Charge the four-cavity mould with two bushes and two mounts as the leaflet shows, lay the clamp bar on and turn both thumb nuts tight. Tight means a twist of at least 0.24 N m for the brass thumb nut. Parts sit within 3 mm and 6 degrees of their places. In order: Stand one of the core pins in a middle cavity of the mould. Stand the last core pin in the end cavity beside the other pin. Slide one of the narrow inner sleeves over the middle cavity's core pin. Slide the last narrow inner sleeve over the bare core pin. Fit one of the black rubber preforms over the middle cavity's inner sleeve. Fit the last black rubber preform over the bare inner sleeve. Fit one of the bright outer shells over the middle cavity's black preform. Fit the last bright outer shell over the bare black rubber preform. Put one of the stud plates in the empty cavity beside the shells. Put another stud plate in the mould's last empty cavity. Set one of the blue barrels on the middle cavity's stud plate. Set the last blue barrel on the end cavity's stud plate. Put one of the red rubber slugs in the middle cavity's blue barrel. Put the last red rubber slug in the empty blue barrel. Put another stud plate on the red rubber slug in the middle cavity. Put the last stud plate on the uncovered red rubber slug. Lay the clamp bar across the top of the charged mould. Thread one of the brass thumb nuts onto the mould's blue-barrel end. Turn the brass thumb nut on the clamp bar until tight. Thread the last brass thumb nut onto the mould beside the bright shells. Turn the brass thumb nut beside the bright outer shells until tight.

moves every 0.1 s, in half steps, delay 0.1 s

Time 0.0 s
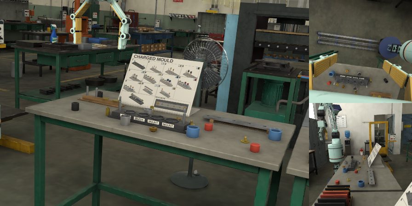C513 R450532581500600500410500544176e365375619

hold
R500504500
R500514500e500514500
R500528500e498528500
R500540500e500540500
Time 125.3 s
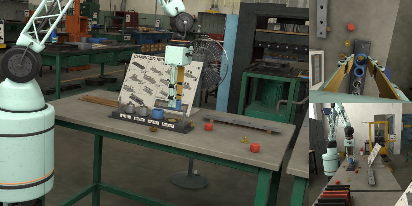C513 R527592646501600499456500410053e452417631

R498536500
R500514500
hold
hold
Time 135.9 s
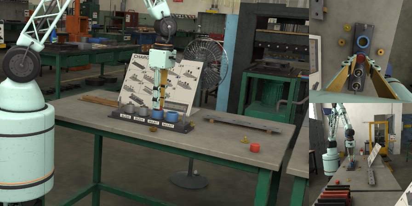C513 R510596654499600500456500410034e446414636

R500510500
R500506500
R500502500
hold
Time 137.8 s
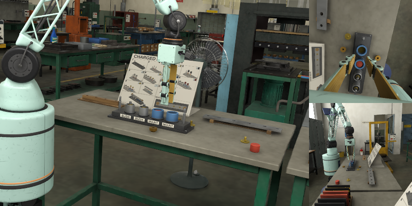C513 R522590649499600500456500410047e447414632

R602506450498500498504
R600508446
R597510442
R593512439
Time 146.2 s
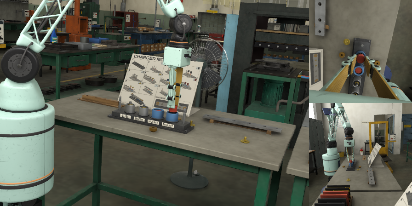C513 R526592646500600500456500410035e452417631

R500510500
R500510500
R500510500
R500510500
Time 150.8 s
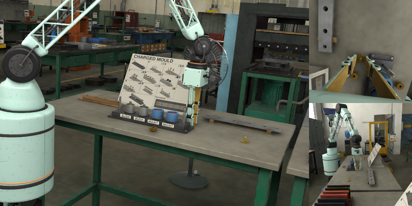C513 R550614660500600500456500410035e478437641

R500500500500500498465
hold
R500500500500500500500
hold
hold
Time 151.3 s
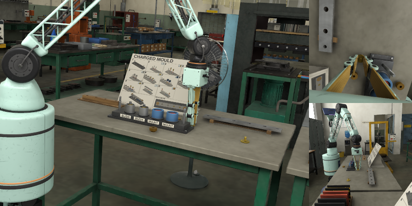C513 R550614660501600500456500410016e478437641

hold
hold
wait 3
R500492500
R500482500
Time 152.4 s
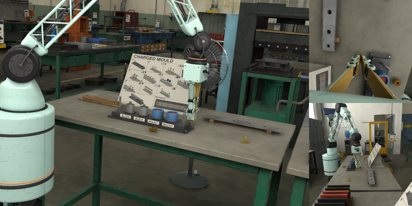C513 R549607660501600500456501410008e473433640

R445442502
R424452494
R409466487
R404476480
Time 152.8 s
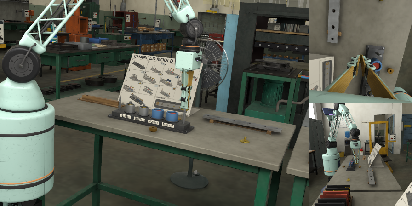C513 R538595660502600500456501410008e460423639

R406486478
R408492478
R423500482
R441510486
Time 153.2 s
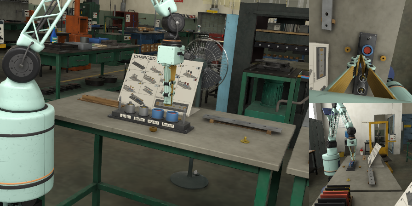C513 R518591656502600501456502410008e446414635

R467518493
R488520497
R498512500
hold
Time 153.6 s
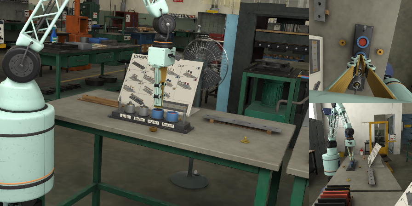C513 R510594654501600500456501410008e444413635

hold
hold
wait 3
R500502500
R500504500
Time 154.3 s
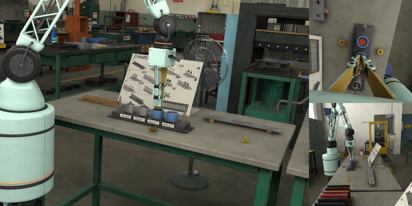C513 R510595654500600500456500410008e445413635

R500506500
R500506500
R500508500
R498508500
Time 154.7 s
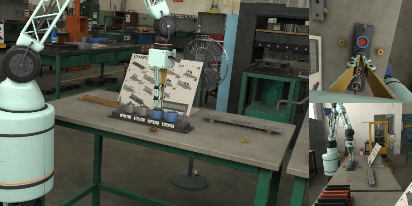C513 R510596654500600500456500410008e446414635

R500508500
R500508500
R500508500
hold
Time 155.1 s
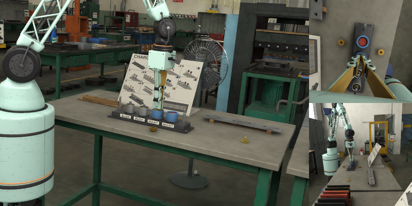C513 R510598654500600500456500410008e447415636

hold
R500500500
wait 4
R500500500500500500515
R500500500500500500513
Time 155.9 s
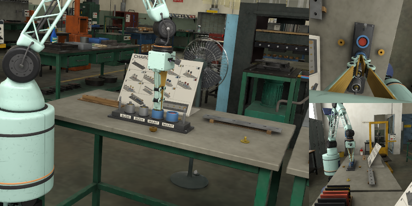C513 R510598654500600500456500410008e447415636

hold
hold
hold
R500488500
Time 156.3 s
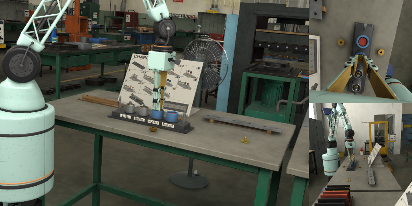C513 R509598654500600500456500410021e447415636

R500470500
R511454495
R525448489500500500503
R555458476
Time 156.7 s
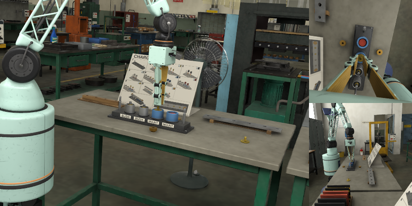C513 R511591654501600500456501410021e443412634

R580472464500500502506
R597494458
R601504454500500500503
R599510454
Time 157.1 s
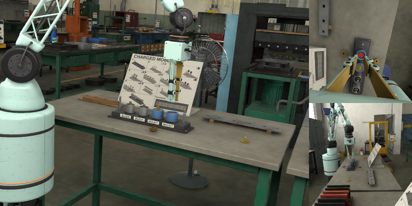C513 R528586646499600501456500410029e448414630

R601512454498500498503
R601514456
R601514456498500496503
R599514456
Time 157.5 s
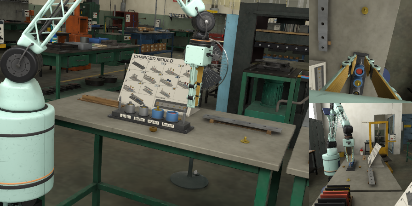C513 R549588637498600501456500410035e462423626

R599512454498500496503
R601514454
R601514454499500494503
R601514454499500494500
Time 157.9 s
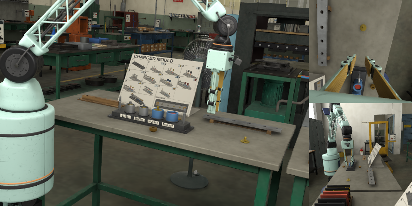C513 R570590627498600501456500410041e476433621

R599514456498500496504
R597522456
R593528457
R578536464
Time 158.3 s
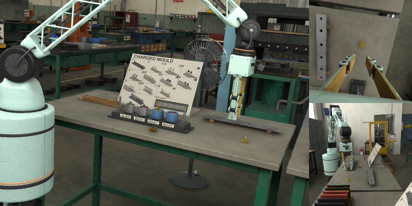C513 R591594618498600501456500410046e490446616

R557542476
R533542487
R515532493
R502518498
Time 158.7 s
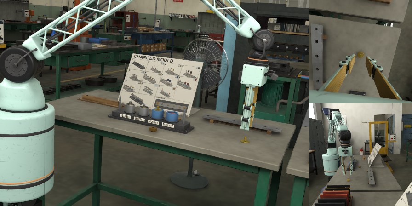C513 R601601614498600501456500410046e500458613

R498506500
hold
hold
hold
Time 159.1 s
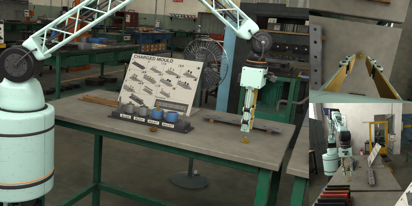C513 R601603613500600501456500410046e500458613

hold
hold
R502520500
R502540500
R502550500
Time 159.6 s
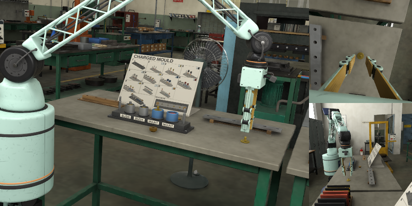C513 R601604613500600501456500410046e500458613

R500542500
R500530500
R500520500
R500508500
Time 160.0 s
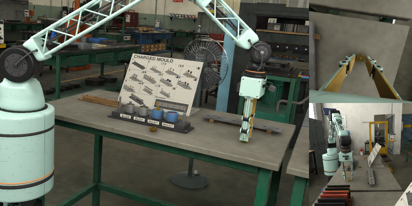C513 R601613613499600501456500410046e504463613

hold
hold
R500500500500500498460
R500500500500500500460
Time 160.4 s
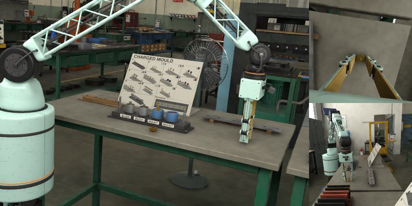C513 R601614613500600501456500410046e504463613

R500500500500500500460
R500500500500500500460
R498500500500500500467
hold
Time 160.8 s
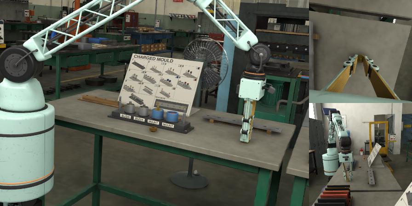C513 R601614614500600501456501410018e504463613

R500500500
hold
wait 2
R500492500
R498482502
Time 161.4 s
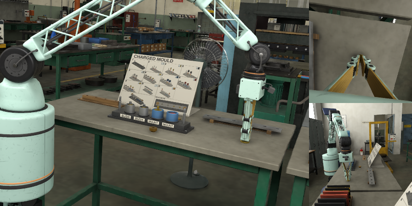C513 R601614614500600501456501410008e504463613

R489464507
R476452516
R451446529
R429448543
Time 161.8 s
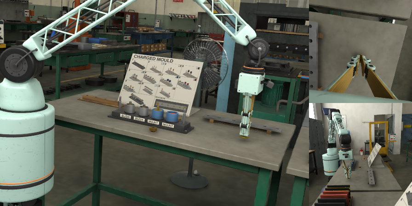C513 R599608615501600501456501410008e500458614

R416452552
R412458553
R410462553
R408464553
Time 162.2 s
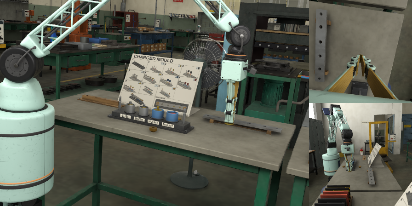C513 R582598625503600500456501410008e486442620

R406464551
R405466546
R403466542
R400470538
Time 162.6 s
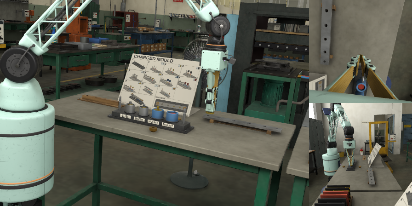C513 R563590636503600500456501410008e471429625

R398474534
R396480530
R403494524
R411512521
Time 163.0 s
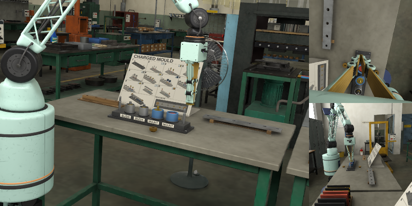C513 R541585643503600500456501410008e455418628

R436534516
R461548510
R483546504
R494532501
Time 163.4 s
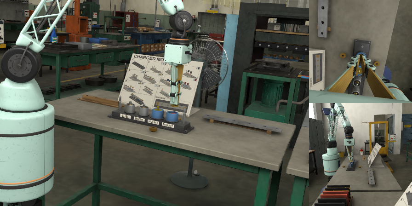C513 R527590646501600500456501410008e451416630

R498514500
hold
hold
hold
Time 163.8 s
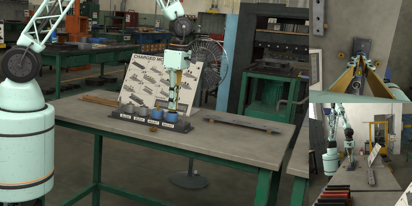C513 R526595646500600501456501410008e454418631

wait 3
R502502500
R502504500
R500506498
R500508498
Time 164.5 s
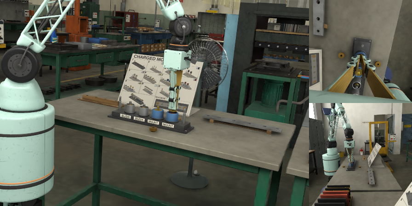C513 R526595647500600501456501410008e454418631

R500508500
R500510502
R500508500
R500508500
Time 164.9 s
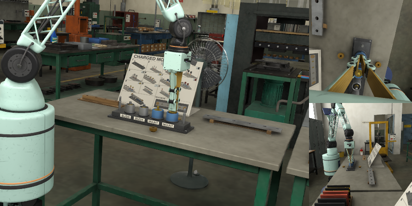C513 R526597646500600501456501410008e455419631

R500506500
R500504500
hold
R500500500
hold
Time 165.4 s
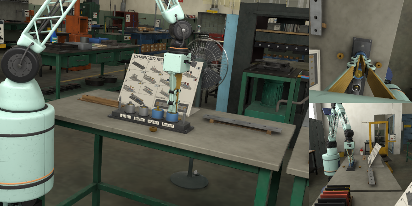C513 R526598646500600501456501410008e456419631

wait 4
R500500500500500500514
R500500500500500500513
hold
hold
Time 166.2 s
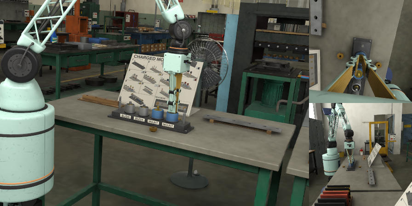C513 R526598646500600501456501410020e456419631

hold
hold
R500492500
R500478500
R506462501
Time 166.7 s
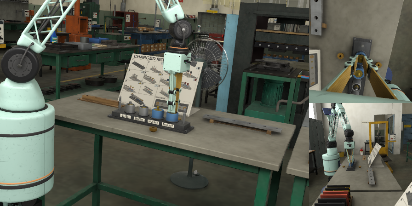C513 R526597646500600501456501410021e456419631

R520452504
R541454512500500500508
R570468519
R592486526500500502515
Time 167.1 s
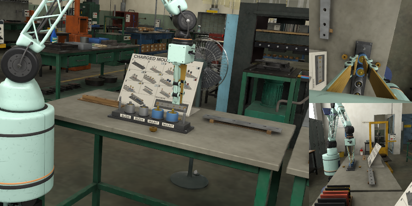C513 R532587648501600501456501410021e452417631

R602502529
R602510529500500500506
R604516529
R604518529500500496507
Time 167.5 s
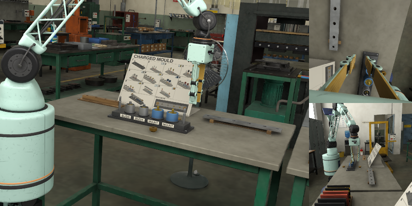C513 R553587654498600500456499410042e464425634

R602516529
R602516529501500494506
R604516529
R604518529502500496506
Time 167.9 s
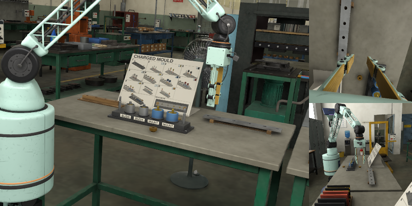C513 R575590660498600500456499410055e479437638

R602516529
R602518529501500494507
R600520528501500494500
R590524525501500494503
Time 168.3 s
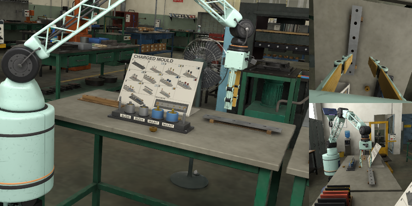C513 R596593666498600500456499410069e493453642

R572530522
R550528517
R527528509
R510522503502500496500
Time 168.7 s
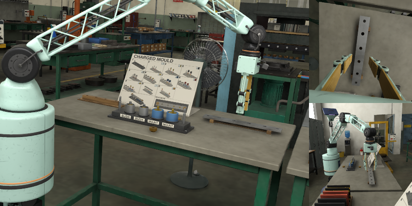C513 R610598669499600499456499410072e503468645

hold
hold
hold
hold
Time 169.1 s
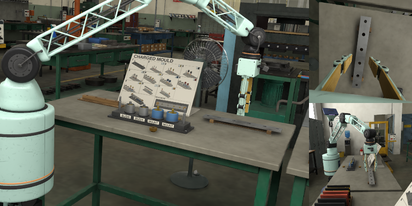C513 R610600670500600500456500410072e504469645

hold
hold
hold
R498518500
R498534500
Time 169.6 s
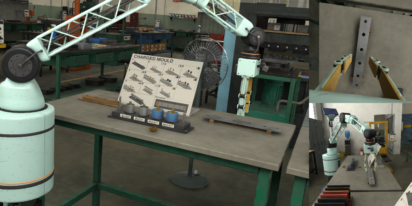C513 R610600670500600500456501410072e504469645

R500542500
R500534500
R500530500
R500528500
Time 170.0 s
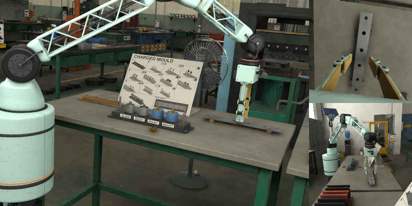C513 R610608669500600500456500410072e506472645

R500522500
R500516500
hold
hold
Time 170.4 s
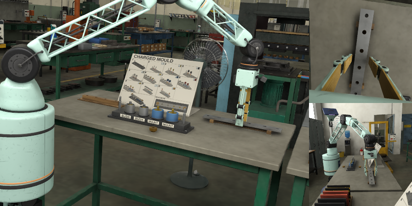C513 R610613669500600500456500410072e507474645

hold
R500500500498500500463
hold
R500500502500500500500
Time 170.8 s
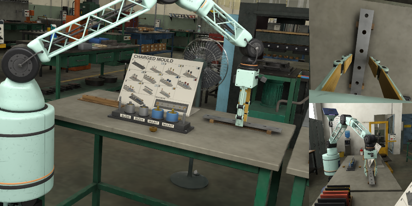C513 R610613669500600500456500410067e507474645

hold
hold
hold
hold
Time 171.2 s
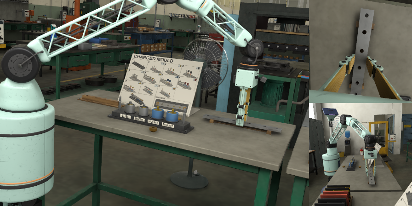C513 R610613670500600500456500410047e507474646

hold
R500486500
R496470500
R482448498
R462438496
R438442494
